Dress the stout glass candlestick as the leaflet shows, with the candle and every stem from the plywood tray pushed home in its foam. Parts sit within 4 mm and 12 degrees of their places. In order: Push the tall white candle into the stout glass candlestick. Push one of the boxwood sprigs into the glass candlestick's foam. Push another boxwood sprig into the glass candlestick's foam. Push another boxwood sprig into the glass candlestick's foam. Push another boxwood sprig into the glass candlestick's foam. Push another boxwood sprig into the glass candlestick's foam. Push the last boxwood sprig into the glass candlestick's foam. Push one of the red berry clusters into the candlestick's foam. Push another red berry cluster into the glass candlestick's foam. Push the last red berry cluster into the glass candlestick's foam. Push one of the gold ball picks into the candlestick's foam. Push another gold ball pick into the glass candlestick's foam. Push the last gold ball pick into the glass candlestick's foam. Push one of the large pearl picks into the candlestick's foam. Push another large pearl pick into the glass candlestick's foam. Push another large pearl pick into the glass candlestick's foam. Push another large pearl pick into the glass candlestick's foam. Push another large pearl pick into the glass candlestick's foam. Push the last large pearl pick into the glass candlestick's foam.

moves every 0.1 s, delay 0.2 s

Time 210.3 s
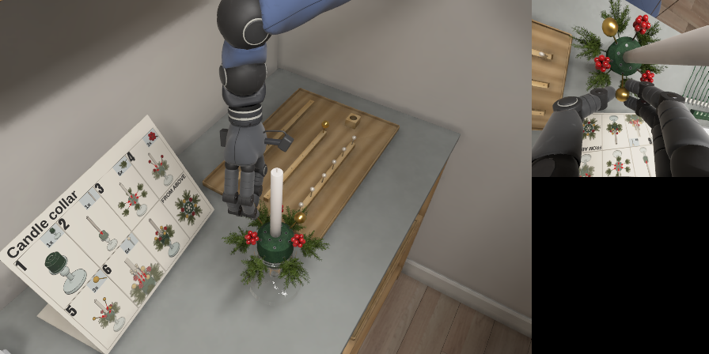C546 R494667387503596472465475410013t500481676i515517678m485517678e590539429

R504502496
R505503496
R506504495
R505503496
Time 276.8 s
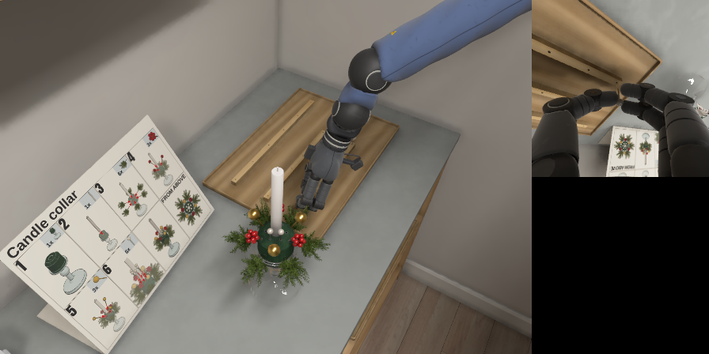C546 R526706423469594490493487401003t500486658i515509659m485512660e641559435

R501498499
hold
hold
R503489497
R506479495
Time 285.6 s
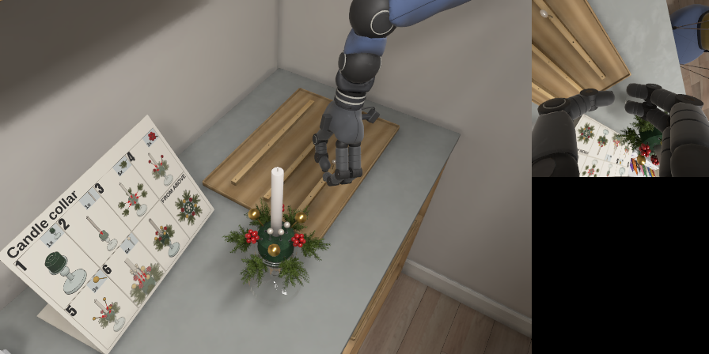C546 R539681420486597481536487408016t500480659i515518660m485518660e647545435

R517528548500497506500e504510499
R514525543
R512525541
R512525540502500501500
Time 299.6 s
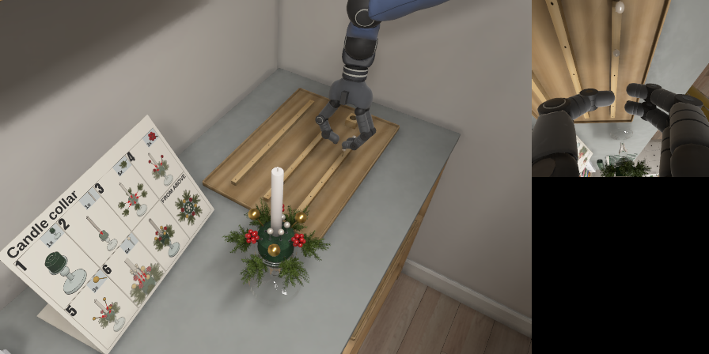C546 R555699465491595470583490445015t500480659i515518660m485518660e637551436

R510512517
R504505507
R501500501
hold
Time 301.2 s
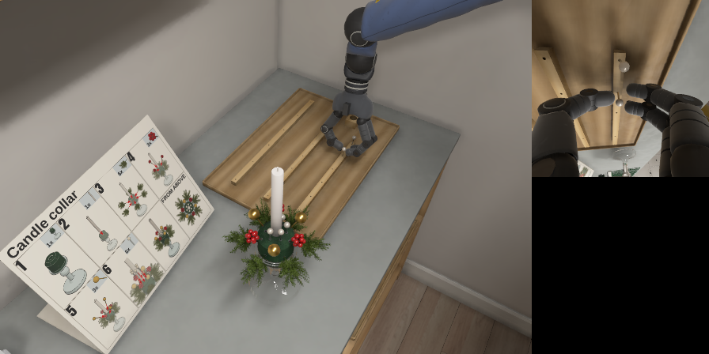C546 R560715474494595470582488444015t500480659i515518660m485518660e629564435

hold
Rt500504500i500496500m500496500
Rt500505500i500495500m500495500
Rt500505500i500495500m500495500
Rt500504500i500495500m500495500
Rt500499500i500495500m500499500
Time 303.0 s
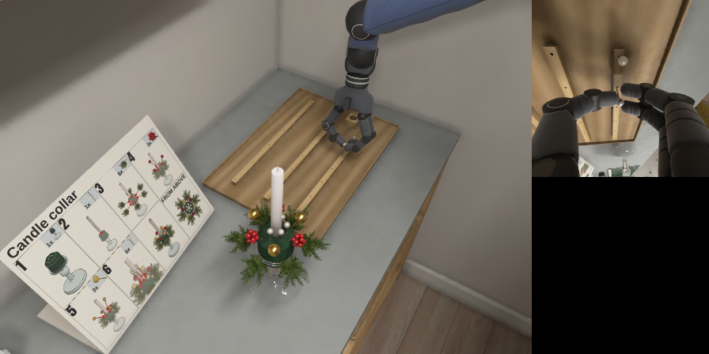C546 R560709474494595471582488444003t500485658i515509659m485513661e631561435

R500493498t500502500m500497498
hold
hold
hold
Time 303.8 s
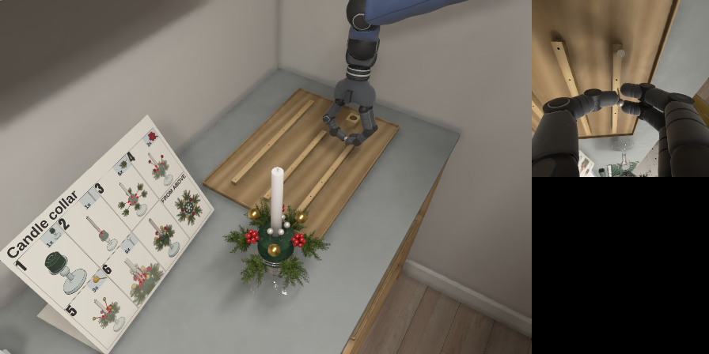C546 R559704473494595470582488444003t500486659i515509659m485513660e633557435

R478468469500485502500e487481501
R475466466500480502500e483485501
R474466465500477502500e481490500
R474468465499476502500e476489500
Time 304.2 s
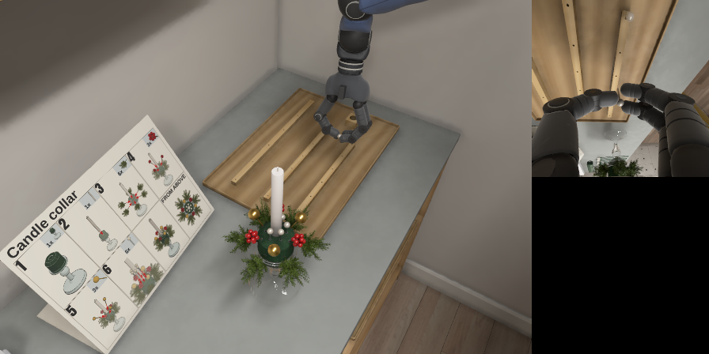C546 R551693463496595470589490456003t500486659i515509659m485513660e633550436

R475471465499474501500
R475473464500473501500
R475474464500473501500
R475475464500473501500
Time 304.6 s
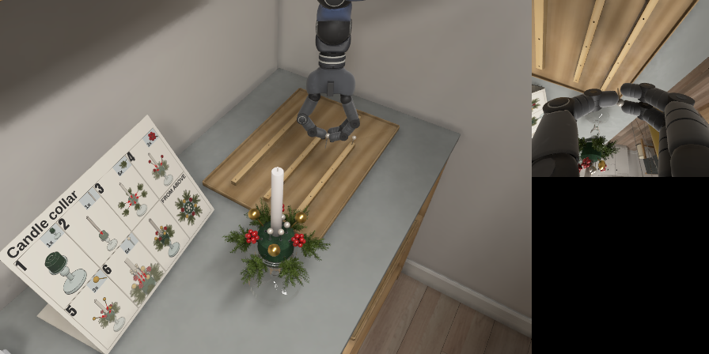C546 R540680449504595470599493491003t500486659i515509659m485513660e626543435

R474477464500472501500
R475478463500472501500
R475480462500473500500e459482490
R475481461501473500500e455480487
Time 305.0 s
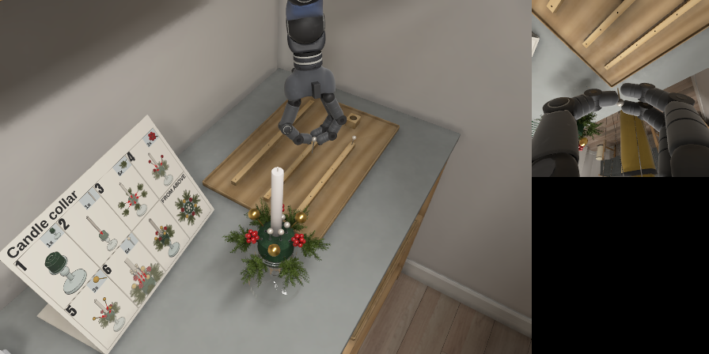C546 R529670435513596474595495531003t500486659i515509659m485513660e613536434

R473483459501474499500e452478484
R473485457501475499500e449480481
R472487455501476499500e451484480
R473491453501477499500e452490479
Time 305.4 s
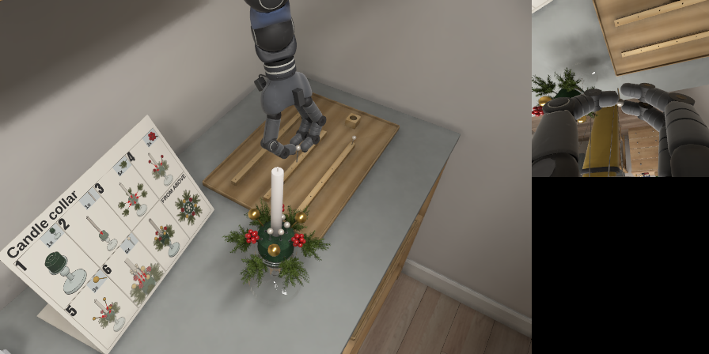C546 R518662419522596482575495566003t500486659i515509659m485513660e595526429

R475497453500480499500e453495478
R478502454500484498500
R486507461500490499500
R493510468500494500500
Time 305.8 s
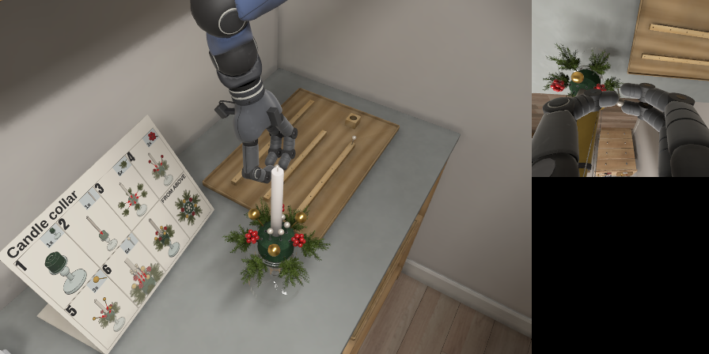C546 R506659400528596492549493587003t500486659i515509659m485513660e575520420

R502513477
R505513483
R504507490
R502501495
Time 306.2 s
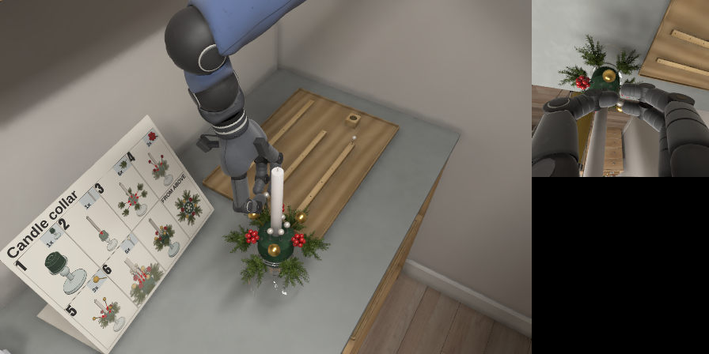C546 R502664387530595495539492592003t500486659i515509659m485513660e565522416

hold
hold
R500499497
R500500496500500501500
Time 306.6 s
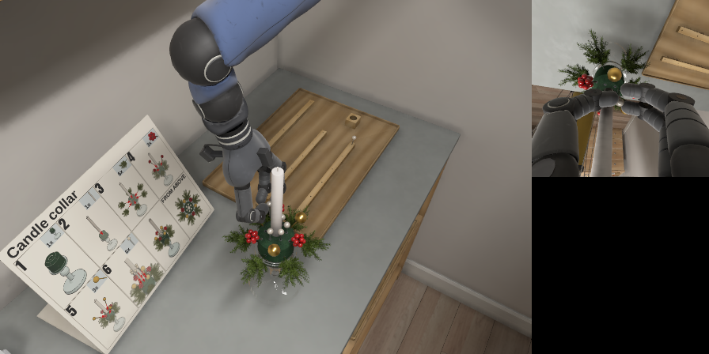C546 R503666385530595495539493592003t500486659i515509659m485513660e565524416

R500501496500499502500
R500501496
R501501496
R502501497
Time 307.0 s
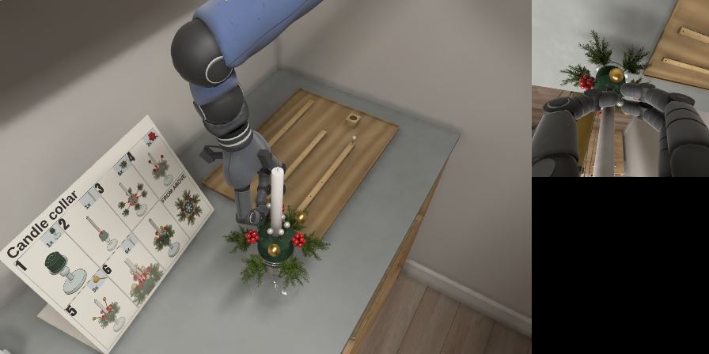C546 R502666384528596495539493592003t500486659i515509659m485513660e566524416

R502501498
R502501498
R502501498
R502501498
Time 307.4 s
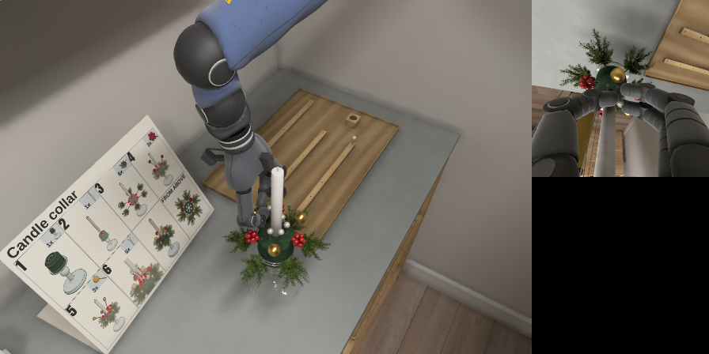C546 R503667383528596495538493592003t500486659i515509659m485513660e566525416

R502501498
R501501498
R500501498
R500501498
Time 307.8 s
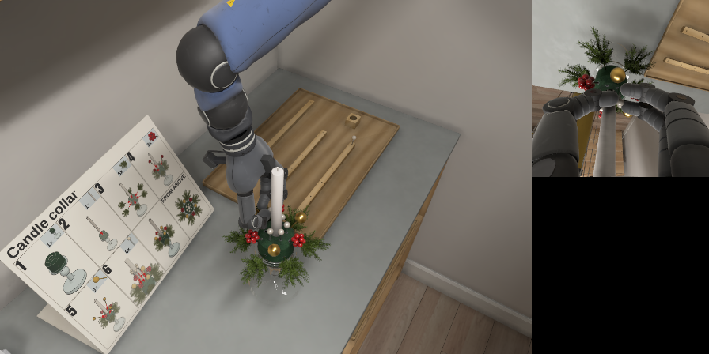C546 R504669383528596495538494592003t500486659i515509659m485513660e566526417

hold
hold
hold
Rt500501500m500498499
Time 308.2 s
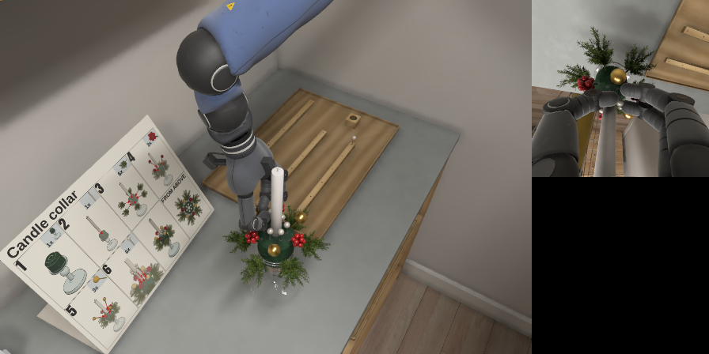C546 R504670383528596495538494592003t500486659i515509659m485513660e566526417

Rt500500499m500499500
Rt500498500i500502500m500502500
Rt500497500i500503500m500503500
Rt500496500i500505500m500504500
Rt500496500i500507501m500504500
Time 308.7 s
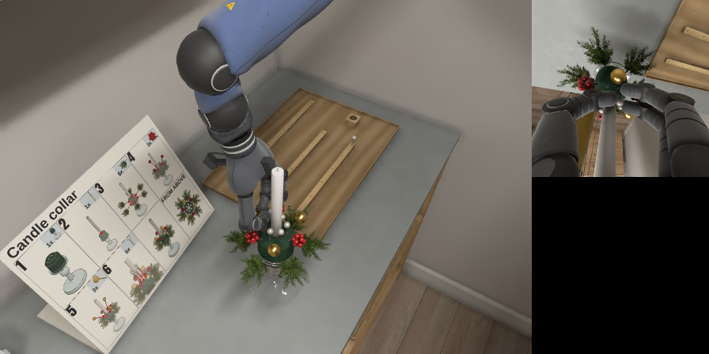C546 R504670383528596495538494592005t500484659i515510659m485514661e566526417

Rt500498500
hold
Ri500502500
hold
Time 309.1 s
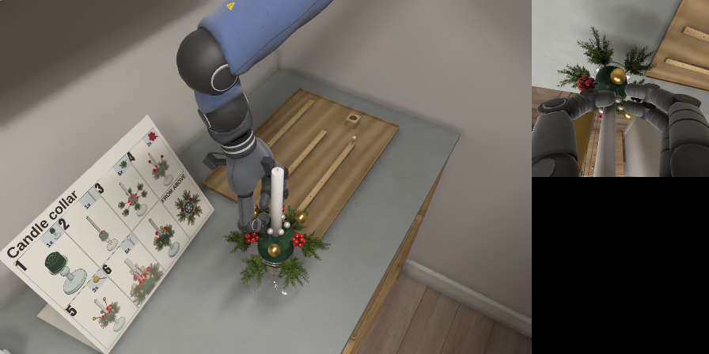C546 R504669383528596495538494592014t500480659i515517660m485518661e566526417

hold
Rm500500499
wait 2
R500497498500502501500
R499494498500505503500
R497491498499509505500
R496490497499514507500
R494492496499517508500
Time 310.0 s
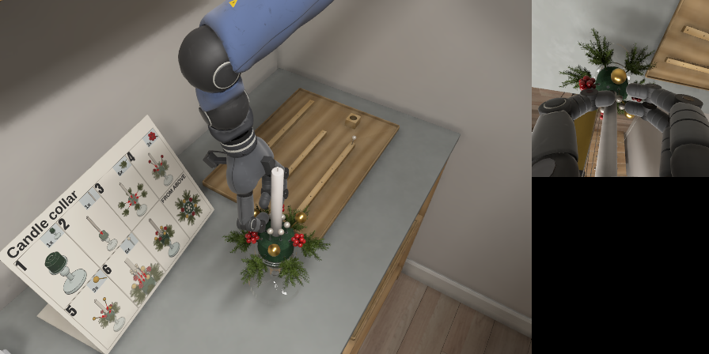C546 R503669383526596494542494591015t500481659i515518660m485518660e568526418

R494495496498517508500
R494499496498513507500
R496502497499508504500
R497504496
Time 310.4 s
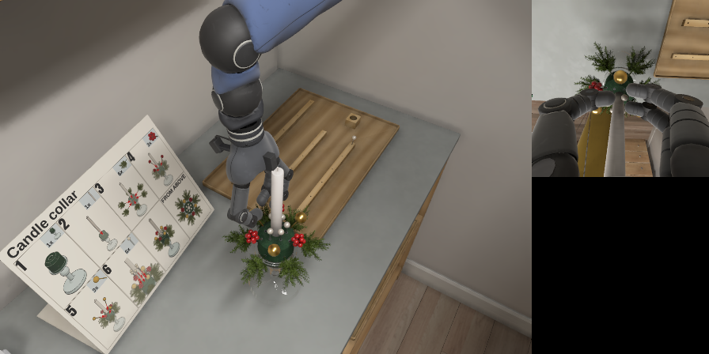C546 R500666382514598488561501579015t500481659i515518660m485518660e579528423

R499504498500501501500
R500502498
R501500499
R501500499
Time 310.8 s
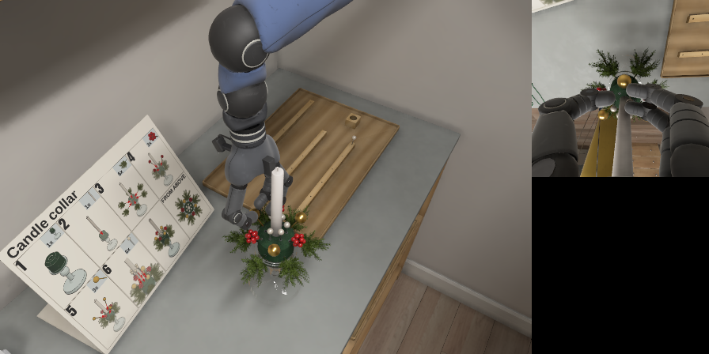C546 R499668381509599487566504575015t500481659i515518660m485518660e581531425

hold
Rm500501502
hold
R500498498
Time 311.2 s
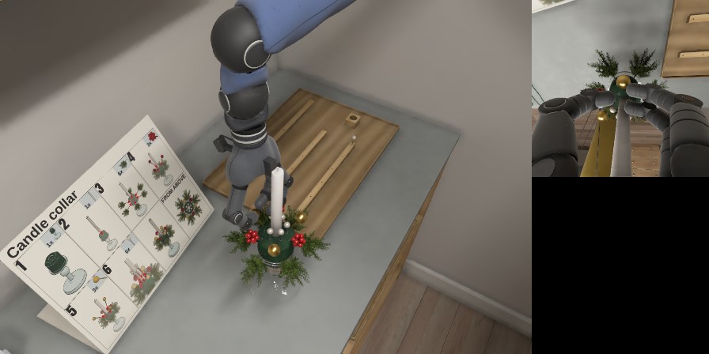C546 R499668381509599487567504575015t500481659i515518660m485518659e582531425

R500491499e500494499
R500485502
R502485510500501500500
R505491519m500500499
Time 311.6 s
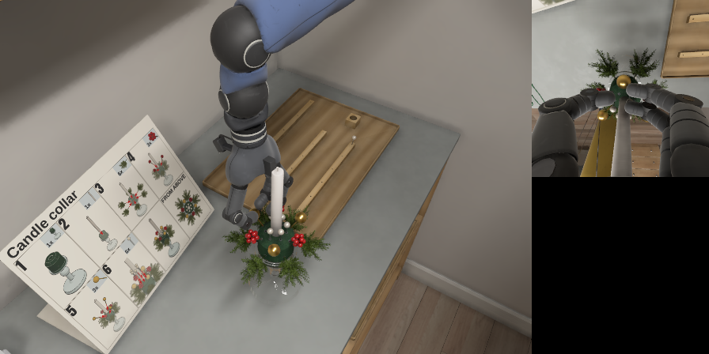C546 R499667381509599487567504575015t500481659i515518660m485518661e582530425

R510497533499504499500
R514503544499506499500
R519508551498509498500
R522511553498510498500e525509509
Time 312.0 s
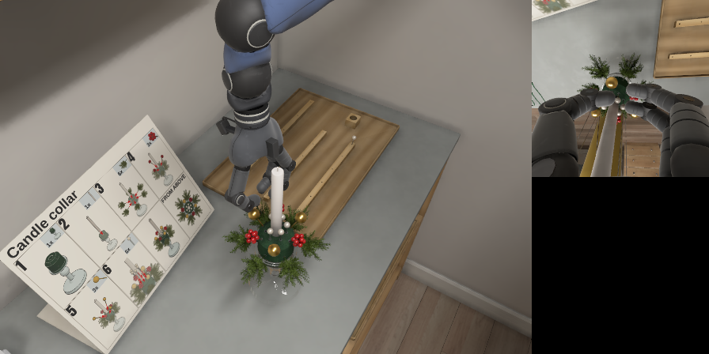C546 R501664390509599486569504573015t500481659i515518660m485518660e587528427

R524513553499512498500e524508508
R526514552499513498500
R527515549498514497500
R528517548499514497500e524524508
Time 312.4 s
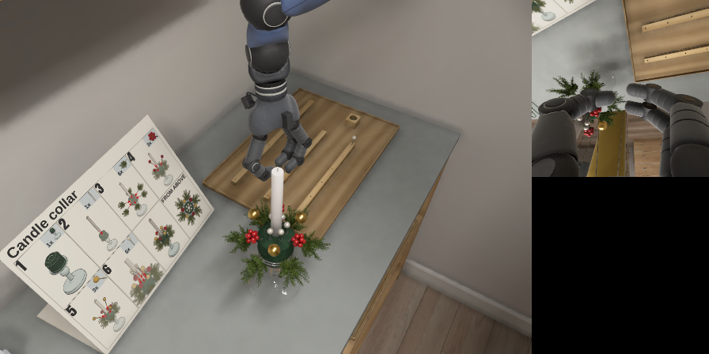C546 R510669413509598481579505561015t500481659i515518660m485518660e599531430

R529518548499515497500e523529507
R530518548499515497500
R530518546500515498500
R531519544500515497500
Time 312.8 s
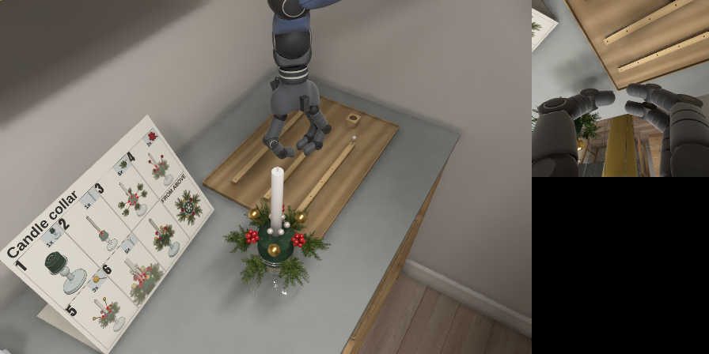C546 R523676434508597476590503543015t500481659i515518660m485518660e610540434

R533519543500515497500
R533520544501514497500
R535521544502513497500
R535521543502513498500e502515501
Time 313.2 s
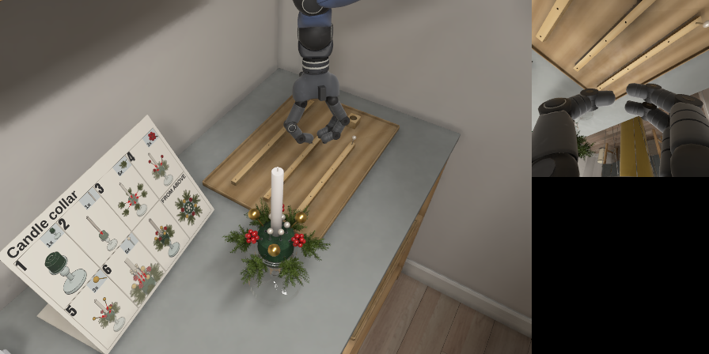C546 R536685454507596473598499522015t500481659i515518660m485518660e618547435

R536522542502512498500e500519500
R536522541502510498500e496522499
R535523537502508498500e494524497
R531520532502506499500e494530498
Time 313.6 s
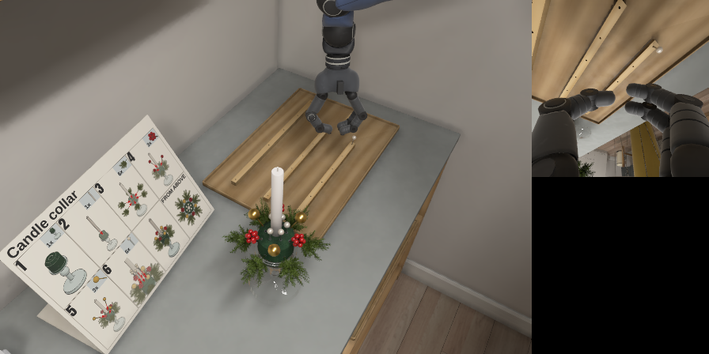C546 R552695473505596473600496503015t500481659i515518660m485518660e621553435

R524516523502504499500
R518512514
R508505506
R503500500501500500500
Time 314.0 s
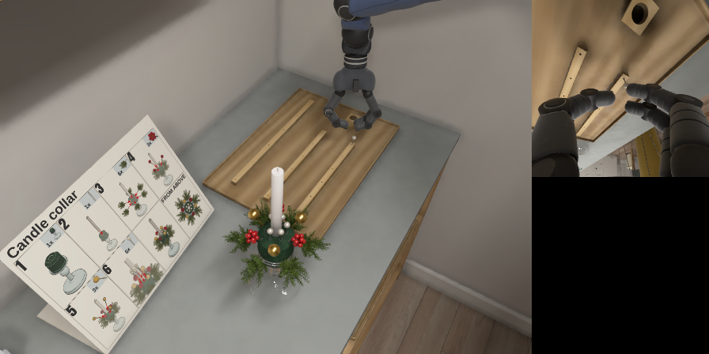C546 R565704487504596473600493493015t500481659i515518660m485518660e621562434

hold
hold
R501501497500500501500
R501505496500500502500
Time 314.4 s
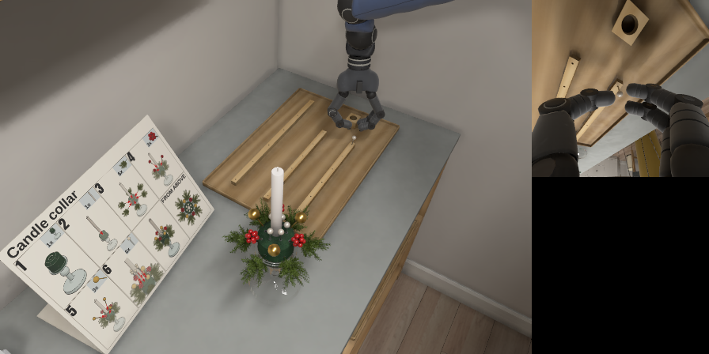C546 R567706489504596474599493492015t500481659i515518660m485518660e621563434

R501510494500501503500
R501512493501501503500
R501512493501500502500
R501510494
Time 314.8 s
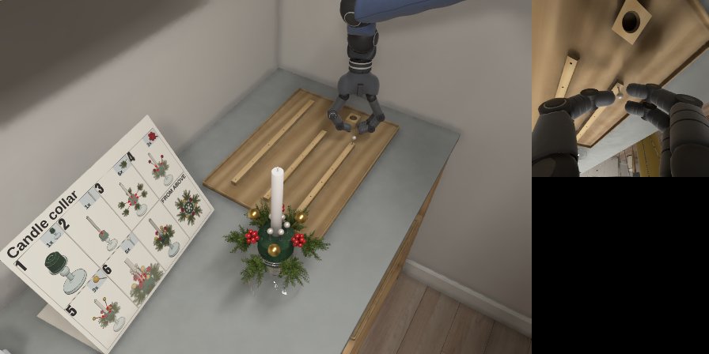C546 R567709488502596474600496492015t500481659i515518660m485518660e623565434

R500506496
R500502497
hold
hold
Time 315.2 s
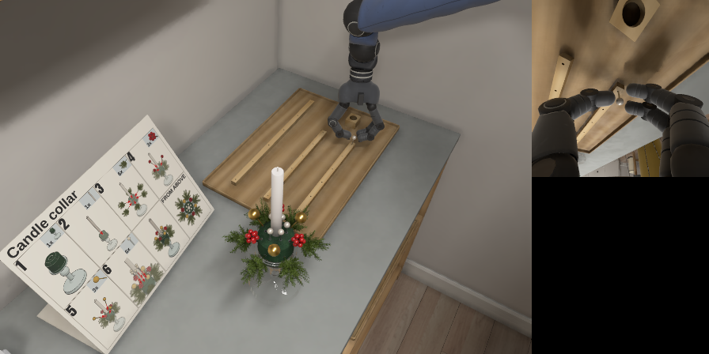C546 R567714486501597474600497492015t500481659i515518660m485518660e624567434

R501498498
hold
Rt500504500i500496500m500496500
Rt500505500i500495500m500495500
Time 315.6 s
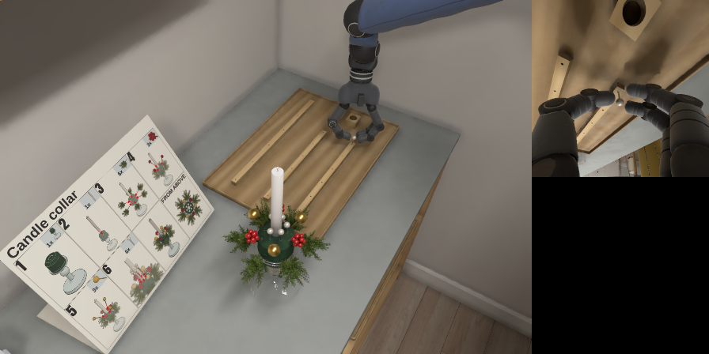C546 R567714486500597474600497492015t500481659i515518660m485518660e625568434

Rt500505500
Rt500504500i500495500m500495500
Rt500499500i500495500m500495500
Ri500495500m500500499
Ri500495500m500501499
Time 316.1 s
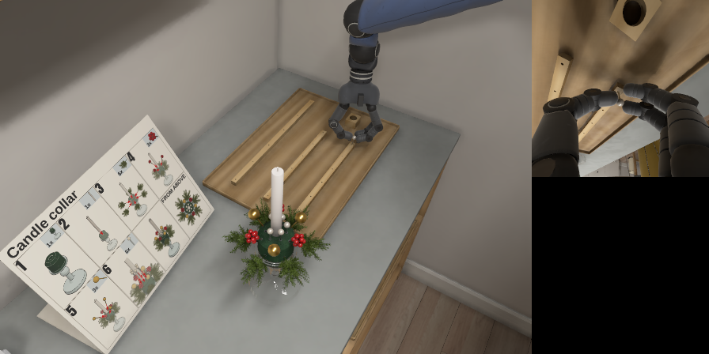C546 R567714486500597474600497492006t500485659i515513660m485514660e625568434

Rt500503498i500500499m500499499
Rt500504498i500501499m500497499
R501496498
R501494498
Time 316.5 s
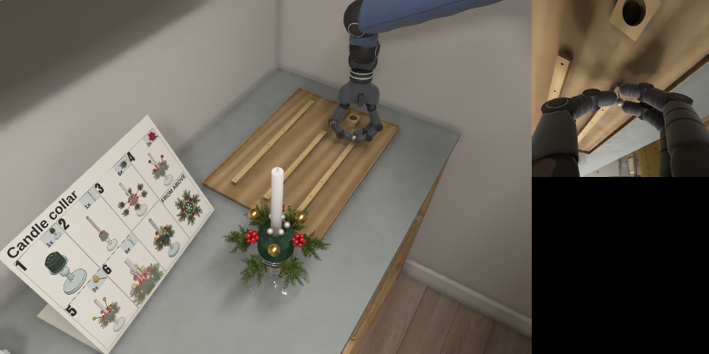C546 R567714486500597474600497492004t500484659i515508660m485514660e625568434

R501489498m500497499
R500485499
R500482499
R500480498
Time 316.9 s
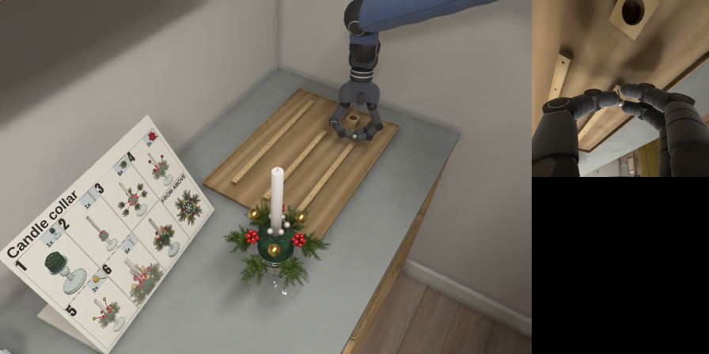C546 R568713486501597474600497492003t500486658i515509659m485513660e626566434

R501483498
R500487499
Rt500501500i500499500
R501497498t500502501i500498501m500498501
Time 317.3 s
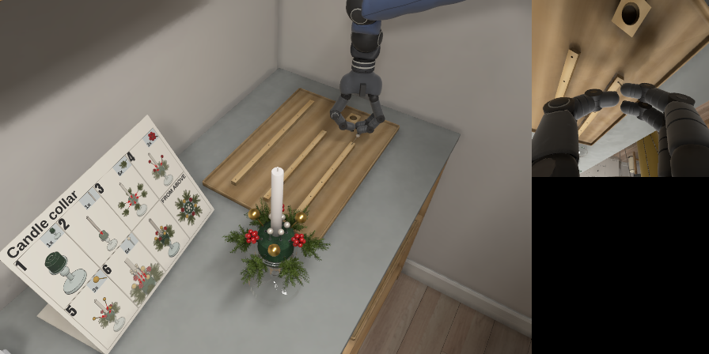C546 R567706486500597475600498492001t500487657i515509659m485511659e629562435

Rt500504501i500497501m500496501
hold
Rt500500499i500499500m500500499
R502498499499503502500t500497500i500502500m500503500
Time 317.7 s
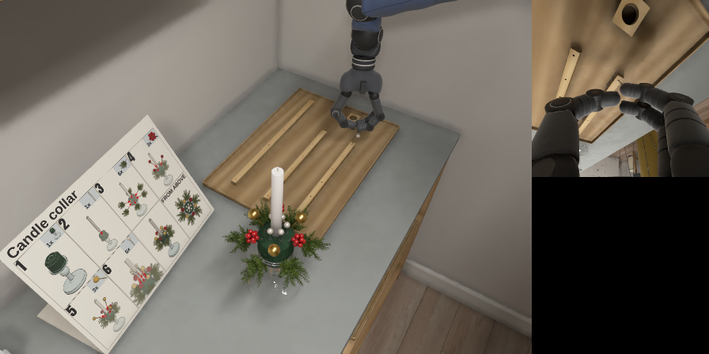C546 R567704486500597474600497492000t500489658i515508660m485509660e629561435

R503499500498507504500t500494500i500506500m500507500
R507500501495513507500t500492501i500510500m500509501
R510502501493520510500t500493500i500509500m500508500
R513503502492524512500t500495500
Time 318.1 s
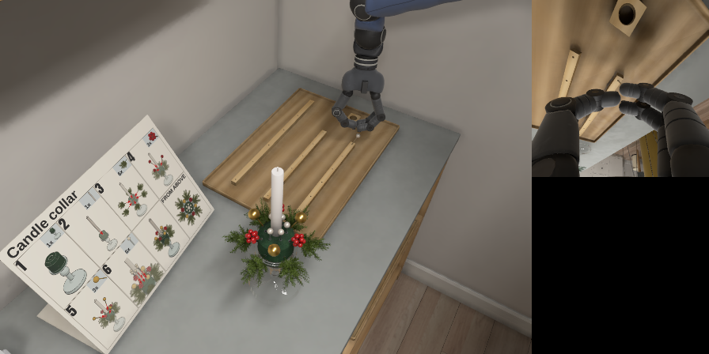C546 R568705487497596473599500487000t500488658i515509660m485510660e632562435

R513502503491525513500i500503500
R510500502492521512500
R507499501495515509500
R503499500498508505500
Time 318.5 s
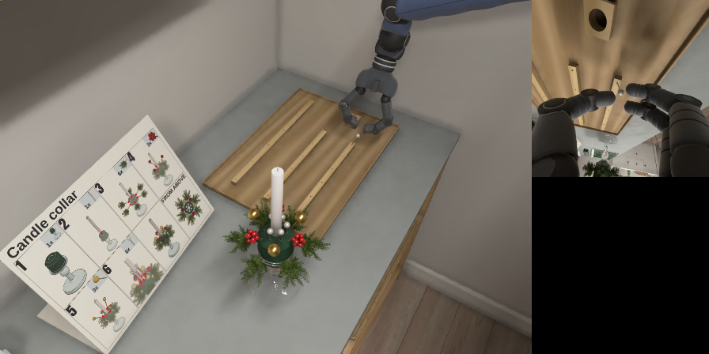C546 R572706488473591468589511456014t500481658i515517660m485518660e648568433

hold
R499498498
hold
hold
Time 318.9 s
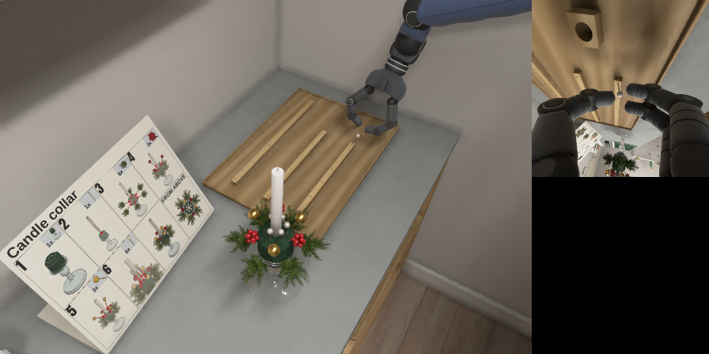C546 R573707488462587468581515444015t500481658i515518660m485518660e657570432

R500500497
R499502496500500501500
R497506495
R495509494499501501500
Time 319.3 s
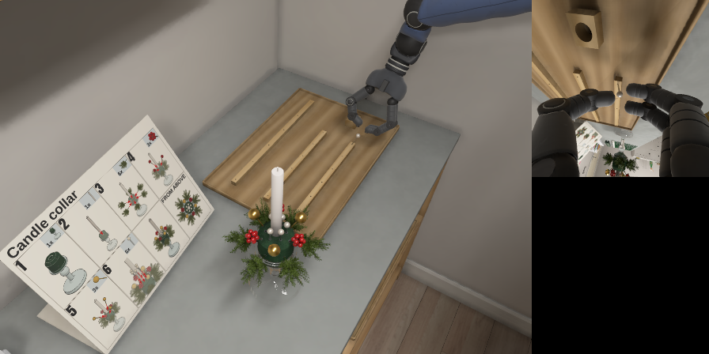C546 R573707488461587468581516444015t500481658i515518660m485518660e657570432

R494510493
R495509494
R497505496501500500500
R499502497
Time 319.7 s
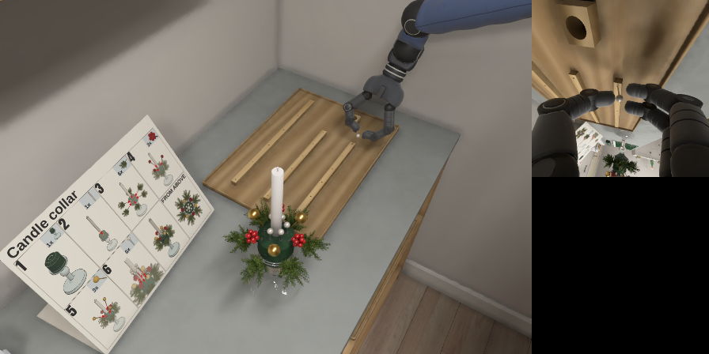C546 R571711486460586467581516443015t500481658i515518660m485518660e656573431

hold
hold
R500498498t500503500i500498500m500499500
Rt500506500i500495500m500495500
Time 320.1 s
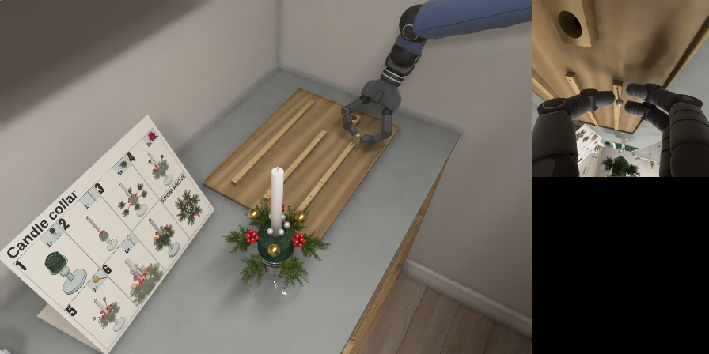C546 R570713486460586468581516443015t500481658i515518660m485518660e655574431

hold
Rt500504500i500495500m500495500
Rt500498500i500495500m500495500
Ri500495500m500501500
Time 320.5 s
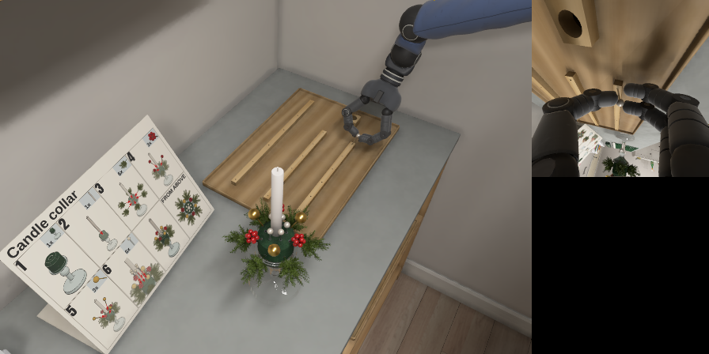C546 R570713486460586468581516443006t500485658i515514660m485514660e655574431

Ri500495500m500501500
Rt500502499i500500499m500499499
Rt500504499i500500499m500497499
Rm500496499
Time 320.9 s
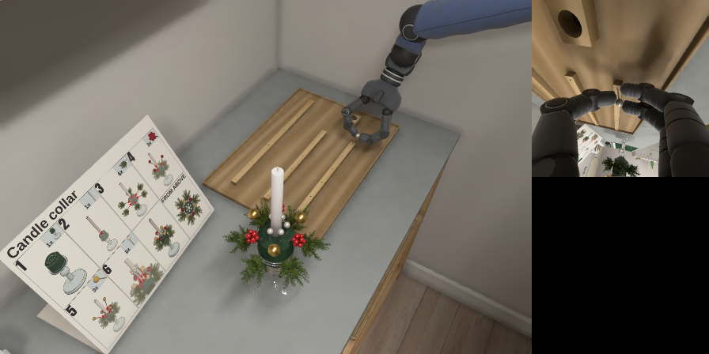C546 R570713486460586468581516443006t500483658i515508660m485514660e655574431

hold
hold
hold
R501496498
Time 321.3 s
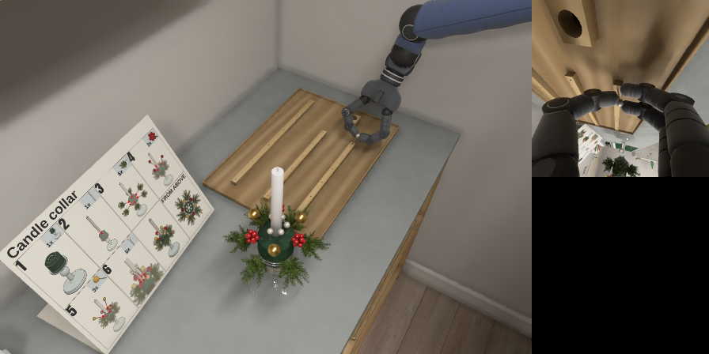C546 R570713486460586468581516443003t500485658i515509659m485513660e655574431

R502494498
R502491499
R502489498
R502486498
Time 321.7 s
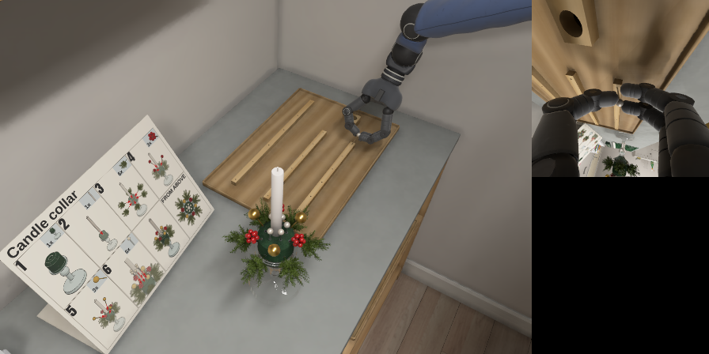C546 R571712486460586468581516443003t500485658i515509659m485513660e656574431

R502484498
R501483499
R501487499
R500491499
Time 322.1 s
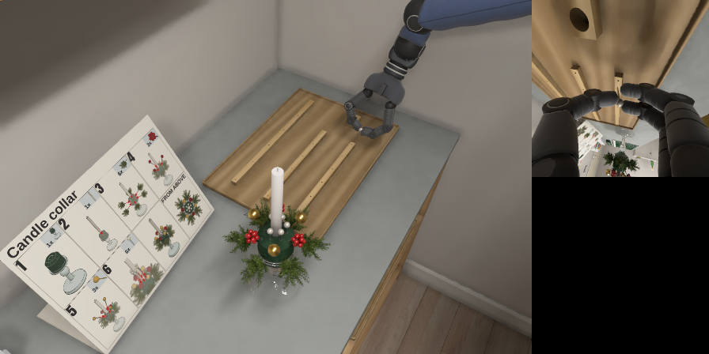C546 R571707486460586468580517443003t500485658i515509659m485513660e659571431

R500495498
R500497498
hold
hold
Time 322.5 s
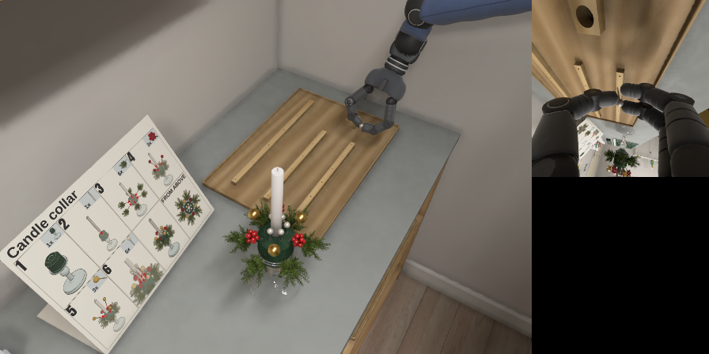C546 R571704486460586468581516443003t500485658i515509659m485513660e660569431

R499488496500498500500
R496478492500496500500
R489470484501493500500
R483467476501489500500
R477467468501484501500
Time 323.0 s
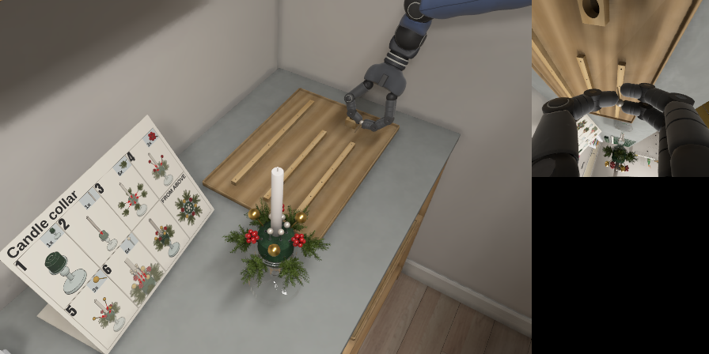C546 R570699484461586467583517446003t500485658i515509659m485513660e661567431

R472469463502480501500
R470472461502478500500
R470475461503477500500e467485506
R471478461503476500500e463485506
